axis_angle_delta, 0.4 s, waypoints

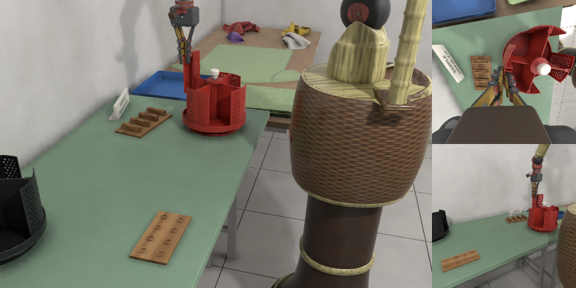R 557 -307 244, 0 1 -100, -95 33 1, 2. Base. Camera 376 1228 699, 4 -89 -46, -100 -5 1

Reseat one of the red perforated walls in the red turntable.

position: 0.0 -0.1 -5.9; rotation: 0.71 -0.53 0.46 0.6; gripper: 0.0
base: 0.0 0.0 0.0
